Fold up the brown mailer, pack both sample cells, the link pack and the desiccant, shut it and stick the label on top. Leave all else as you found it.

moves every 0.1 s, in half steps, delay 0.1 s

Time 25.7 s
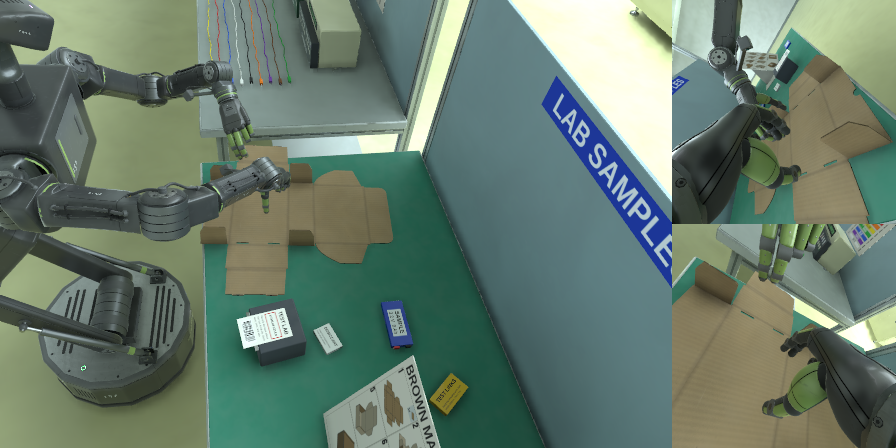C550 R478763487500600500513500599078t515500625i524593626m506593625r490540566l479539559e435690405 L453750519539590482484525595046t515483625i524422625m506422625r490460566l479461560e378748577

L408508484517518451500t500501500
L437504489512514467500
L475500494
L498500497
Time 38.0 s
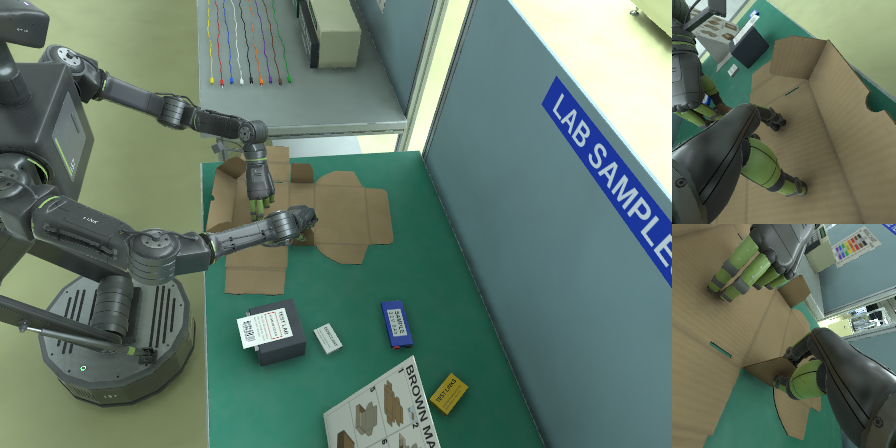C550 R503771461533594509503489599000t515537625i524551626m506554626r490540566l479539559e432705390 L468777487502600498479503598087t515505624i523402625m507403625r490460566l478461559e403745549

Rt502520492i497490496m499493496r500500497e492534493 Lm498489501
Ri497490496m499492496r500500497l501500497e493534495
R502500499r500500497e492532496
R500500500r500500497l501501498e493532498 Lm498488500
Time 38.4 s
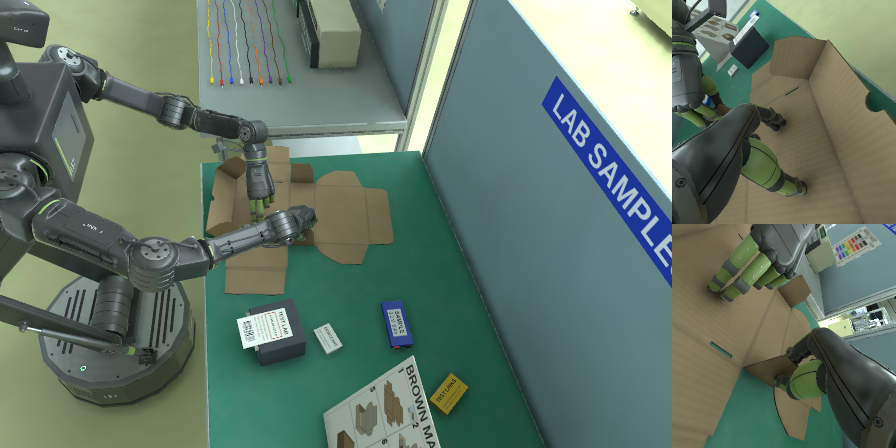C550 R503771461533594509503489599000t514539624i524551626m506553625r490540562l479539556e431710390 L468777487502600497480503598087t515505624i523402625m507403626r490460566l478461559e403745550

Rr500500497l500500498e493532501
Lt499499500
Rr500501497l500500498 Lm498488500
hold
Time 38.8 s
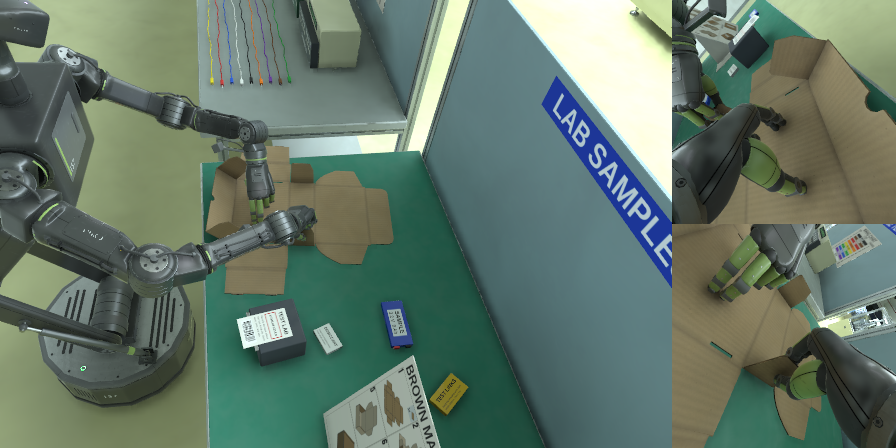C550 R503771461533594509503489599000t514539624i523551626m506553625r491540558l479540553e430716390 L468777487502600498480503598087t515504624i523402625m506403625r490460566l478461559e403745550

Lm498487500
Rr499501499l500501499
R500500500499502498500 Lt499500501
R495494497499502486500 Lm498487500
R486486496499504473500t503518493r500501499l500501499 Lm498488500
R476480496498504466500 Lt499501500m499493500
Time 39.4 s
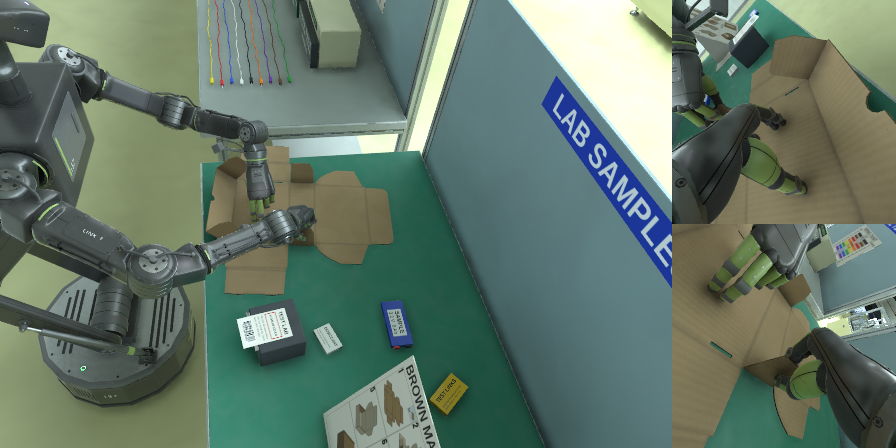C550 R502770461537592508504490599000t514539624i523551626m506553625r490541557l478541552e429716388 L468777487502600498480503598088t516504625i523402625m506400625r490460566l478461559e403745549

R466476499499502467500 Lt499495501i500503501m500502501r500500499l501500499
R456476502503500478500 Lt500487501i500507501m500507500r500500497l501500497
R446478502 Lt500481502i500509501m500510501
R440486502501500504500 Lr500500497l501500497
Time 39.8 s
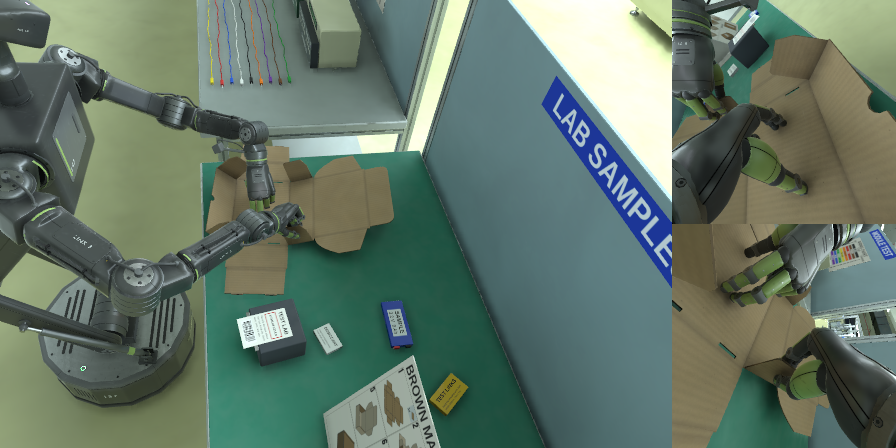C550 R497767460557582506504490599000t514539624i523551626m506553625r490542556l478542551e424712377 L468777486502600498480502598088t516506625i523404626m507401624r490460565l479461558e403745549

R442496501498498514500 Lt499482502i500506501m499508501r500500497l501500498
R442508501500498516500 Lt499487502i500504501m499506501l500500498
R444520501500498516500 Lt499490501i500502500m500504501r500500497l500500498
R454532501500498513500 Lt499493501i500501500m500503501l500500498
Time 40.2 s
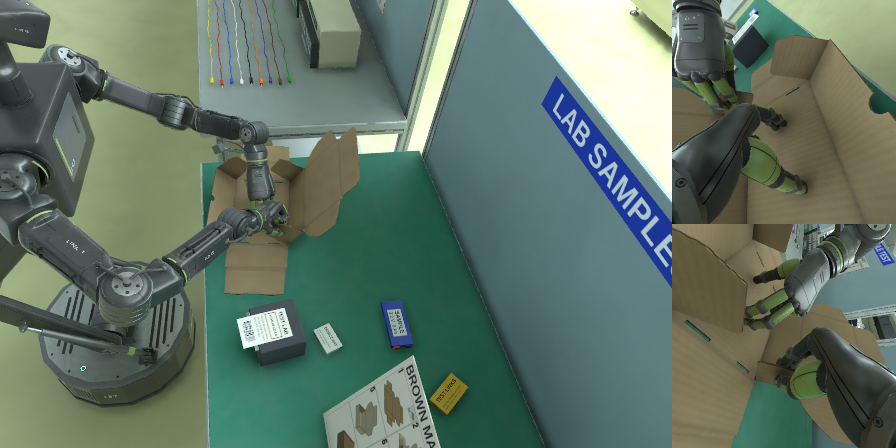C550 R486766460553585507504489599000t512539624i523551626m506553625r490542556l478542551e421712371 L468777486501600498480502598086t516504625i524404626m507402624r490460561l479461555e403745549

R467540501499498511500t507518493r500501500 Lt499494501r500499497l500499498
R480548501499500511500 Lt500495500r500499499
R490550500499500511500 Lt500496500i500500501m500502501r499498500l500499500
R496538498497500510500 Lt500497500i500499500r499499501l500500501
